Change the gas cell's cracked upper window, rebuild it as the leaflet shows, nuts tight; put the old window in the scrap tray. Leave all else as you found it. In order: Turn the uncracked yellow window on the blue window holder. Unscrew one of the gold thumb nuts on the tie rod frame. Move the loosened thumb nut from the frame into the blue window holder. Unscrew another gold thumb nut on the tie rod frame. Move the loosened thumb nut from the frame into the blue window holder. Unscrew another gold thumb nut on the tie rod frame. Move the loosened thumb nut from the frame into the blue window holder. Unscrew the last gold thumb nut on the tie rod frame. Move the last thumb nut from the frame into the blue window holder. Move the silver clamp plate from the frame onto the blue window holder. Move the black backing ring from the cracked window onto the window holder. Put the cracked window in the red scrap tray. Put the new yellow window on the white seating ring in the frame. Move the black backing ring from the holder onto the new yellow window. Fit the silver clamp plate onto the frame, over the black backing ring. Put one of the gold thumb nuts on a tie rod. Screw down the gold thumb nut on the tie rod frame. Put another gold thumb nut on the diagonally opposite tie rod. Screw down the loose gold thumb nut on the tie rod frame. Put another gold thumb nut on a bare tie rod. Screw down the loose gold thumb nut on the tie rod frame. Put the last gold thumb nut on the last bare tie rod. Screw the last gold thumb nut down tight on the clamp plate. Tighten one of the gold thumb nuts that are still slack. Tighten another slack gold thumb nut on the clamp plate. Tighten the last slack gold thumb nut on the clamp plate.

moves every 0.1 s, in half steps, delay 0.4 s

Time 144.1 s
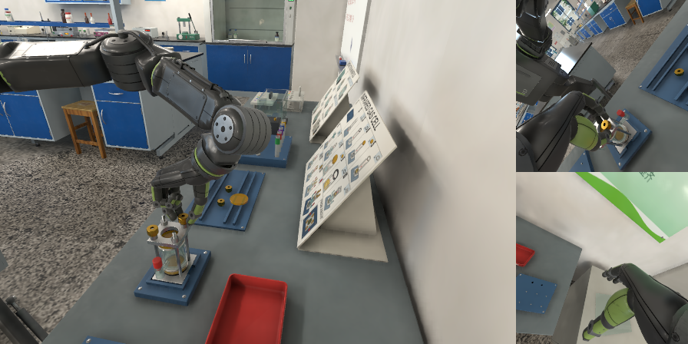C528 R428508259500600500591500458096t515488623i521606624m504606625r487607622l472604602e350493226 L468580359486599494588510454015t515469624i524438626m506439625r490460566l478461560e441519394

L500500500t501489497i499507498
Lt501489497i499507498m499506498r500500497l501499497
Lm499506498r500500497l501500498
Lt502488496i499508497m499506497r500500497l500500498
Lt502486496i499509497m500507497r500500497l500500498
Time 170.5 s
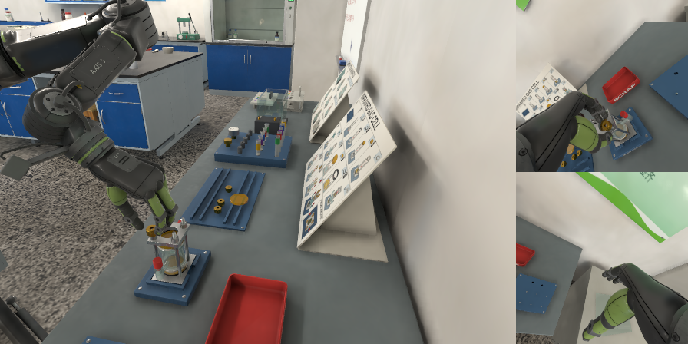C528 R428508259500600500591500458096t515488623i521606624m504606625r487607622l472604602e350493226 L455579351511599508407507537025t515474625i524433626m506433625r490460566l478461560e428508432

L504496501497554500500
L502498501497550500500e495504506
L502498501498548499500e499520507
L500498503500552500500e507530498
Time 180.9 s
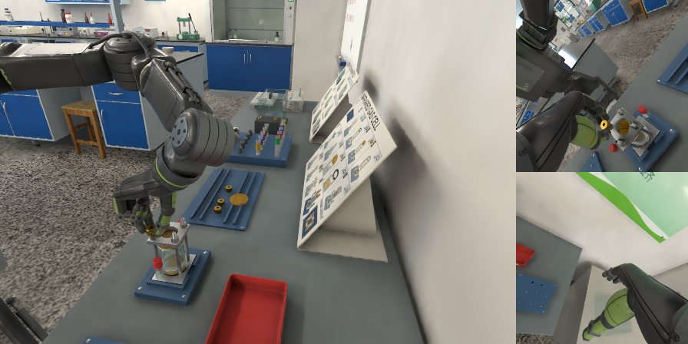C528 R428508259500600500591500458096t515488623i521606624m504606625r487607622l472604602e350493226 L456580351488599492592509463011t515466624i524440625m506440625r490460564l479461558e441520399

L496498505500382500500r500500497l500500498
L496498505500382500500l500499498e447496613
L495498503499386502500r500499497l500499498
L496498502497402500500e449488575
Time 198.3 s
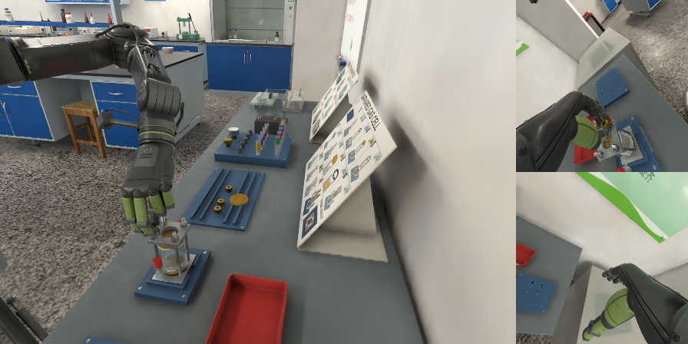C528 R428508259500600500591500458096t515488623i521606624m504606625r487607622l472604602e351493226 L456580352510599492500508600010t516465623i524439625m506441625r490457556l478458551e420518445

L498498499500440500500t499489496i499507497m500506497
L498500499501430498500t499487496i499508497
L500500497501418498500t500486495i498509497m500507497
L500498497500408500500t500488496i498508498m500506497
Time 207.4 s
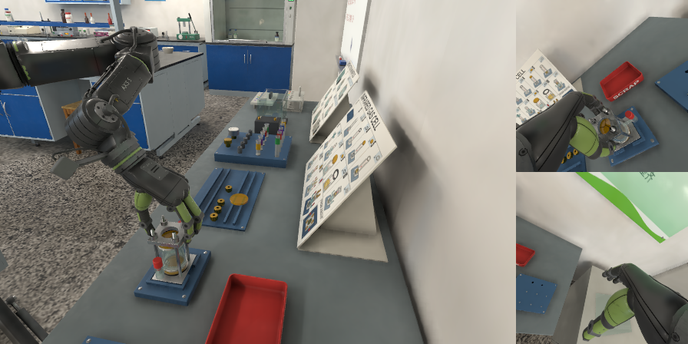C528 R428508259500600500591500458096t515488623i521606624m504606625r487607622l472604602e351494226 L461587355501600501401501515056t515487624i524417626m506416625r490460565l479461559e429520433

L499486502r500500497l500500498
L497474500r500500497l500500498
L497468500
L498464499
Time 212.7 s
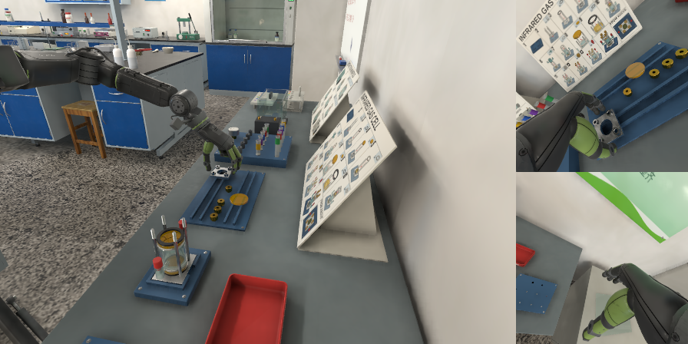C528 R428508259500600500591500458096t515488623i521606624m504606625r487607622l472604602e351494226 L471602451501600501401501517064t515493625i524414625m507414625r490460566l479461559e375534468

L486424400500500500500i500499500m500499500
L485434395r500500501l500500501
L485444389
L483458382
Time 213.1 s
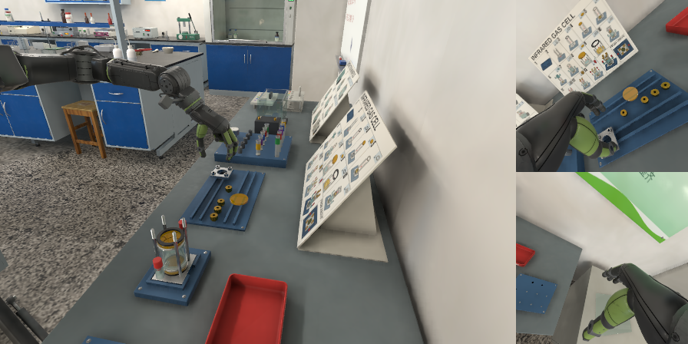C528 R428508259500600500591500458096t515488623i521606624m504606625r487607622l472604602e351494226 L470584435501600500401501516058t515490625i524417625m506417625r490460566l479461559e375533468

L481472378
L481484378
L481494375499498502500
L481500375
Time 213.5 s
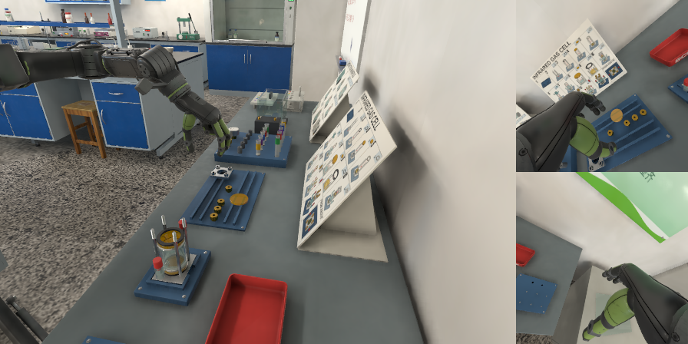C528 R428508259500600500591500458096t515488623i521606624m504606625r487607622l472604602e351494226 L467572411502600501401501516062t515492625i524415625m507415625r490460567l479461560e386529466

L482502374e600462428
L481504378500500500500e597462415
L483508382e590468408
L484522402e572482414
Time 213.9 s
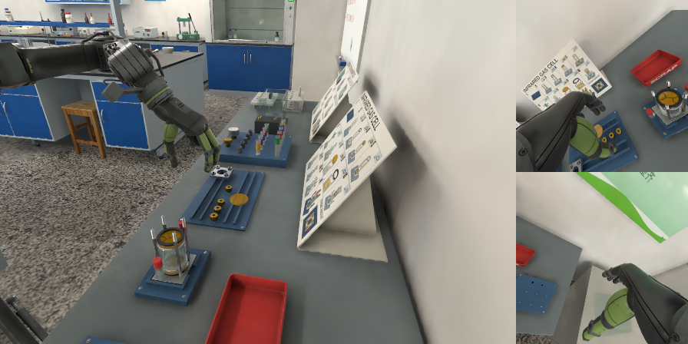C528 R428508259500600500591500458096t515488623i521606624m504606625r487607622l472604602e351494226 L464570384501600501401501515062t515492625i524415625m507415625r490460567l479461560e405523457

L488536434e547496440
L493544468
L495544490
L496530499
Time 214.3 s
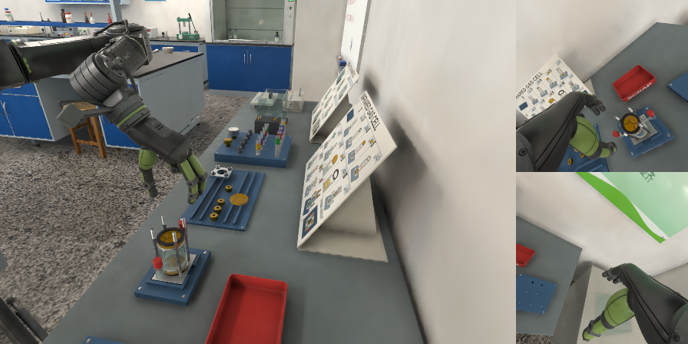C528 R428508259500600500591500458096t515488623i521606624m504606625r487607622l472604602e351494227 L462573359501600501401501515062t515492625i524415625m507415625r490460567l479461560e425516439

L497512500
hold
hold
L497498500
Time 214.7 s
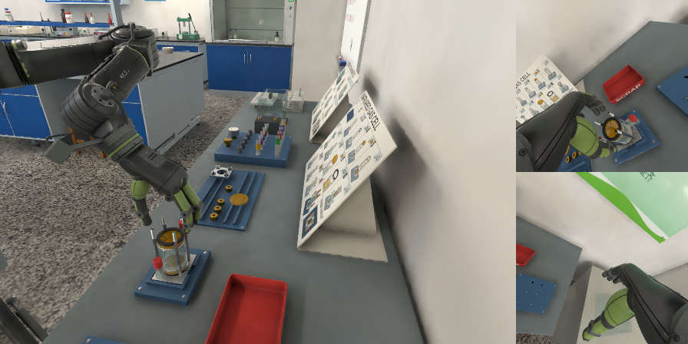C528 R428508259500600500591500458096t515488623i521606624m504606625r487607622l472604602e351494226 L461582355501600501401501515062t515492625i524415625m507415625r490460567l479461560e428519434

hold
hold
L497498503
hold
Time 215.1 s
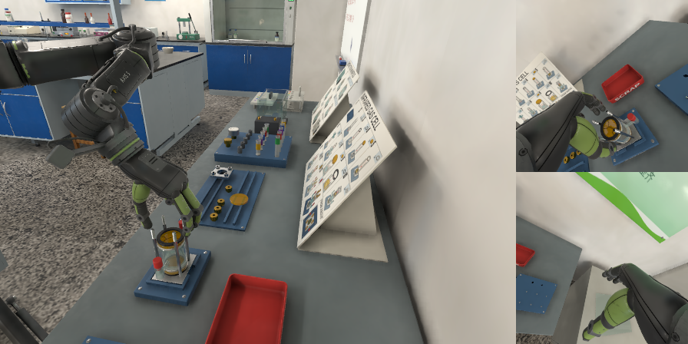C528 R428508259500600500591500458096t515488623i521606624m504606625r487607622l472604602e351494226 L461583355501600501401501515062t515492625i524415625m507415625r490460567l479461560e428519434

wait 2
L497510500
L497520500
L497522500
L498518499t500495500i500506500m500506500
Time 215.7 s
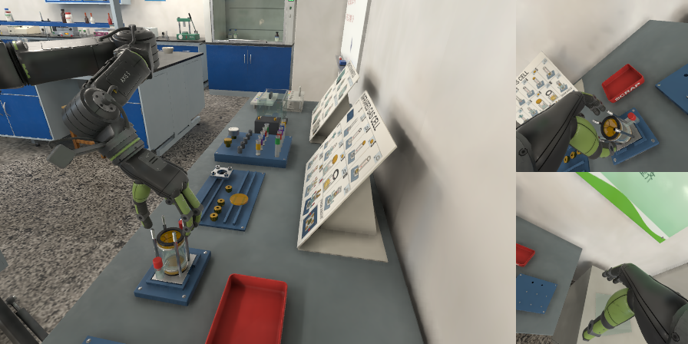C528 R428508259500600500591500458096t515488623i521606624m504606625r487607622l472604602e351494226 L461583355501600501401501515062t515492625i524415625m506415625r490460567l479461560e428519434

L498510499t500489500i500512500m500512500
L497504500t500489500
Lt500497500i500501500m500501500r500500499l500500499
Lt500495499i499501500m500501499r500500497l500500497
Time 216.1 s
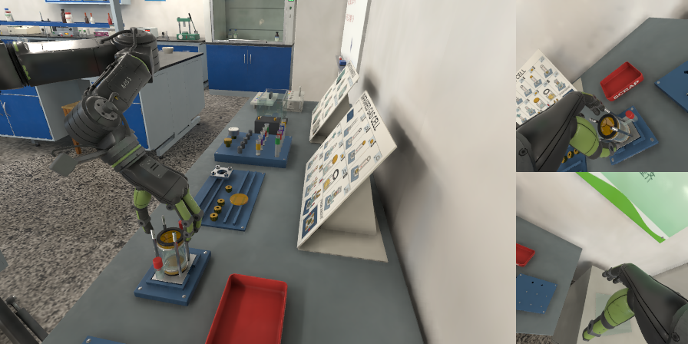C528 R428508259500600500591500458096t515488623i521606624m504606625r487607622l472604602e351494226 L461587356501600501401501515062t515492625i524415625m507415625r490460567l479461560e429520434

Ll501500497
Lt500493499i499505499m500505499r500500497
Lr500500497l501499498
L498494499i500505499m500505499r500500497l500500498
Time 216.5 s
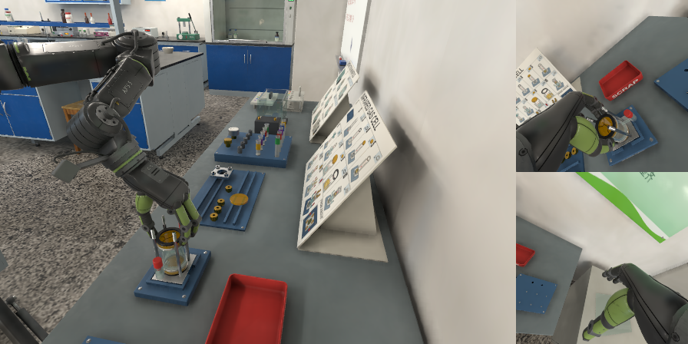C528 R428508259500600500591500458096t515488623i521606624m504606625r487607622l472604602e351494226 L461588355501600501401501515047t515485625i524423626m507423626r490460566l478461559e429521433

L497490500r500500497l500500498
L497482500t500493499r500500497l500500498
L497474500
L497470500
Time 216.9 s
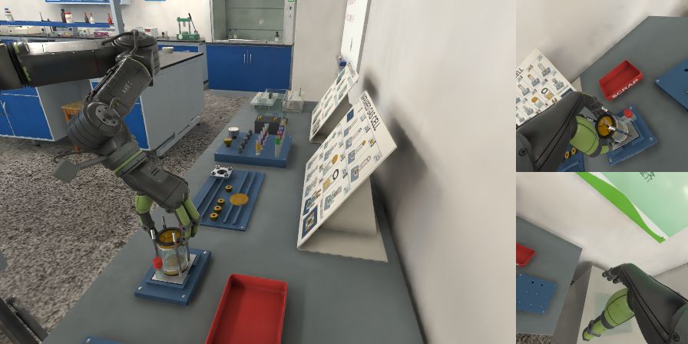C528 R428508259500600500591500458096t515488623i521606624m504606625r487607622l472604602e351494226 L461588355501600501401501515045t515483624i523424625m507424625r490460562l479460556e429521433

L497470500r500499499l500499499
L499472502e497484503
L497474500
L497482500r499499499l500499499
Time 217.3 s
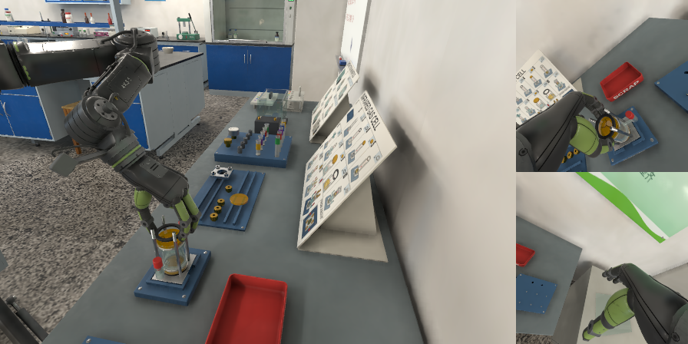C528 R428508259500600500591500458096t515488623i521606624m504606625r487607622l472604602e351494226 L461584355501600501401501515045t515484624i524424625m507424625r490460559l479460554e428520434

hold
hold
hold
hold
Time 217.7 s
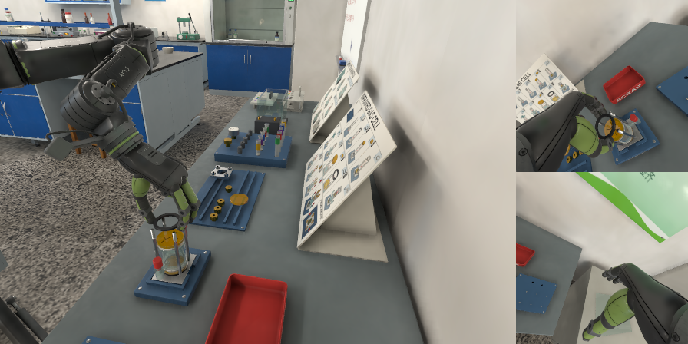C528 R428508259500600500591500458096t515488623i521606624m504606625r487607622l472604602e351494226 L461579355501600501401501515045t515484624i524424625m507424625r490459558l478459553e428517434

L502480510
L507462525
L520460557
L530470587501502498500
L539484608
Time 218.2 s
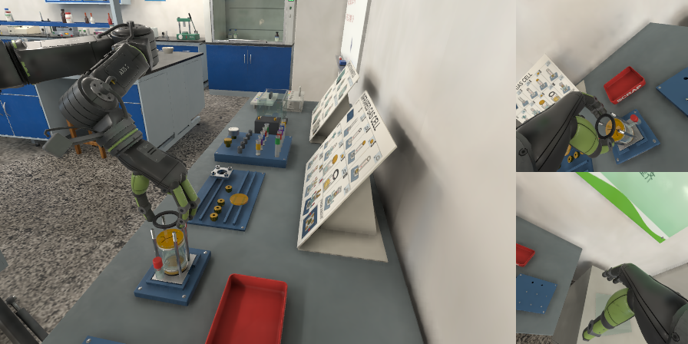C528 R428508259500600500591500458096t515488623i521606624m504606625r487607622l472604602e351494227 L462577356501600501401501515045t515484624i524424625m507424625r490458558l478458552e427517435

L542494616
L547500620
L544504617
L544512615
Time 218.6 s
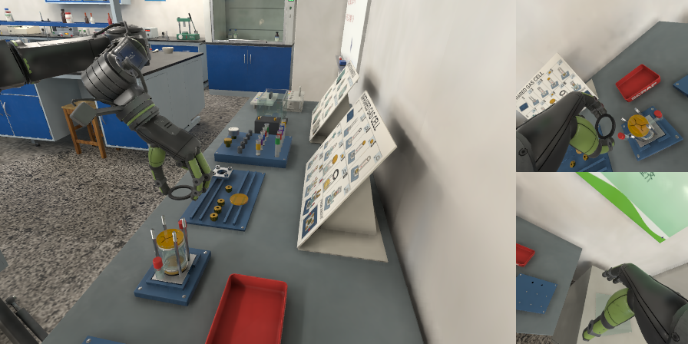C528 R428508259500600500591500458096t515488623i521606624m504606625r487607622l472604602e351494226 L468571373501600501401501516045t515484624i524424625m507424625r490458558l478458552e415519449

L542524613
L541540609
L537552604
L534568595
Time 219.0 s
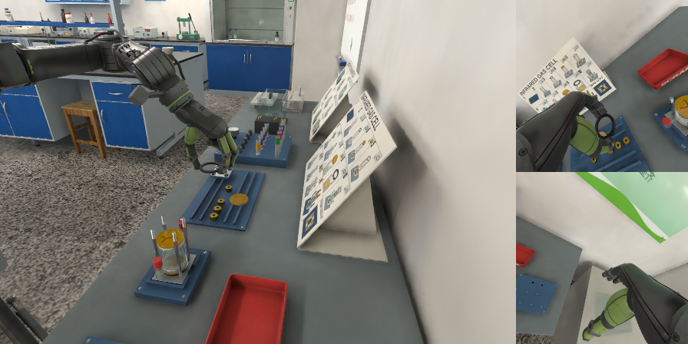C528 R428508259500600500591500458096t515488623i521606624m504606625r487607622l472604602e351494227 L478573400501600501401501516045t515484624i524424625m507424625r490458558l478458552e401525460

L530578587
L527586573498502499500
L521586558
L513574537501500498500
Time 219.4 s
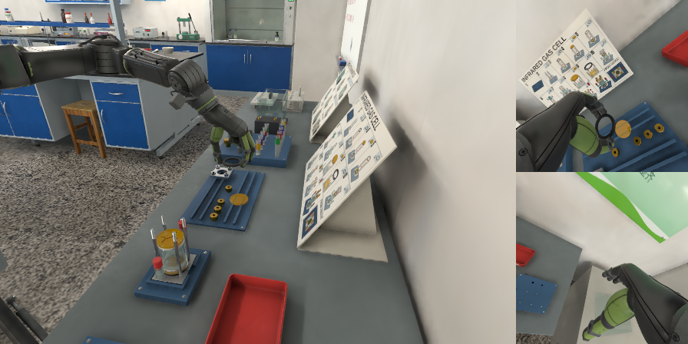C528 R428508259500600500591500458096t515488623i521606624m504606625r487607622l472604602e351494226 L486585423501600501401501516045t515484624i524424625m507424625r490458558l478458552e395526463

L506556518t501495500i500502500m500503500
L499536504t500498500i500501500m500501500
L497518500t500501500i500499500m500499500
Lt500503500i500497500m500497500
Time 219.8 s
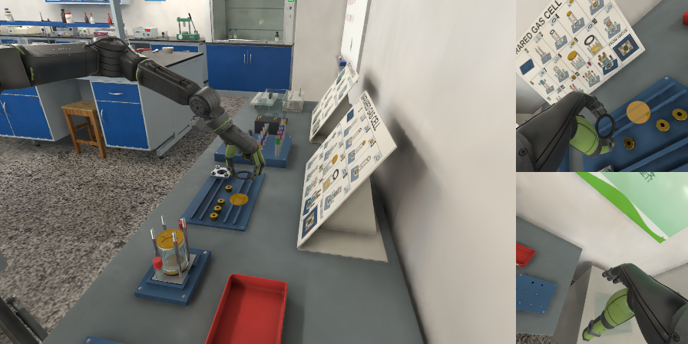C528 R428508259500600500591500458096t515488623i521606624m504606625r487607622l472604602e351494226 L491604437501600500401501517045t515484624i524424625m507424625r490458558l478458552e399527461

L497500497t500505500i500495500m500495500
Lt500508500i500492500m500492500r500500502l500501502
Lt500508500l501503503
Lt500507500r500501506l500501503
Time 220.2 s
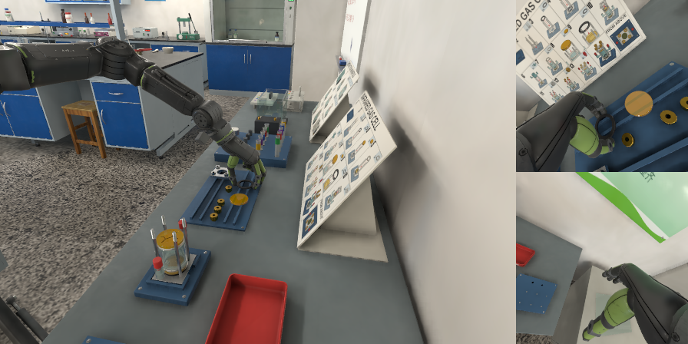C528 R428508259500600500591500458096t515488623i521606624m504606625r487607622l472604602e351494226 L491609438502600501401501517048t515486624i524423625m507423625r490458558l478458552e401527459

L497494500
L496476499r500501505l500500502
L495450493t501500500r500500502
L488426477t500498500r500500502l501500502
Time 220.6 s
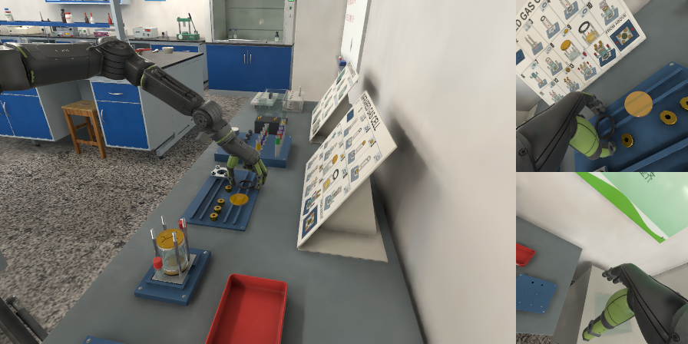C528 R428508259500600500591500458096t515488623i521606624m504606625r487607622l472604602e351494226 L491609437501600501401501517062t515492624i524415625m507415625r490459560l478461555e401527459

L481410455t500497500
L473402434501498498500l501500502
L467404419
L464414408502496501500
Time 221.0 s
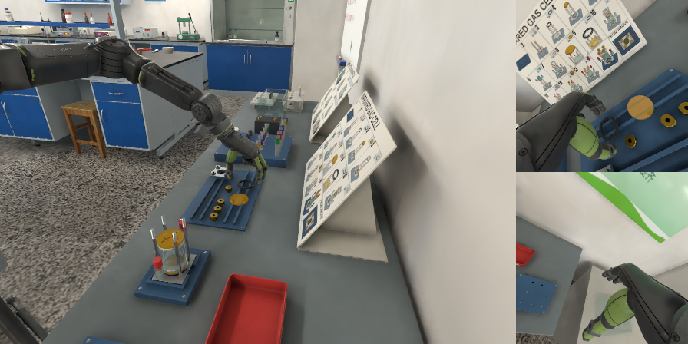C528 R428508259500600500591500458096t515488623i521606624m504606625r487607622l472604602e351494226 L491602437501600501401501517065t515494624i524415625m507415625r490460565l478461557e399527461

L460426402502496501500l500500501
L457440391503496500500
L455454384503494500500
L452474382502494501500
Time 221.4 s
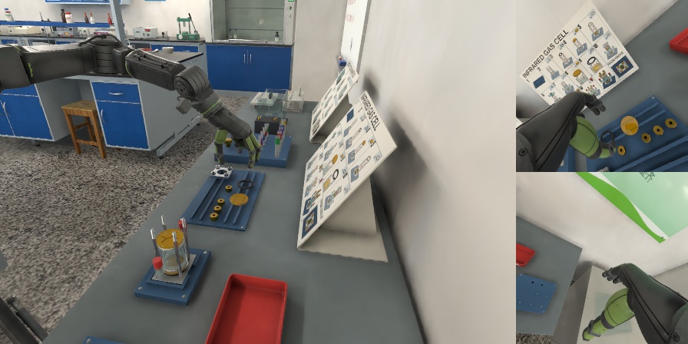C528 R428508259500600500591500458096t515488623i521606624m504606625r487607622l472604602e351494226 L484580419502600502401502515062t515492624i524415625m507415625r490460566l479461559e395526463

Re500500500 L450488377502496501500e572484451
L450498377502496501500e578482440
L451500379502496501500e581480427
L452510382502498501500
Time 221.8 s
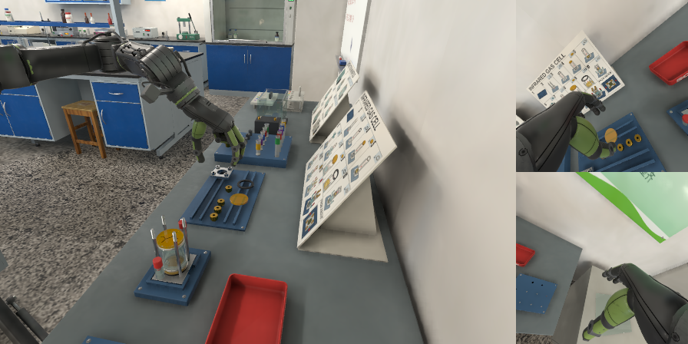C528 R428508259500600500591500458096t515488623i521606624m504606625r487607622l472604602e351494226 L475570394502600504401502511062t515492624i524415625m507415625r490460566l478460559e405524457

L455518390
L464534419500498500500
L477548451
L489550480
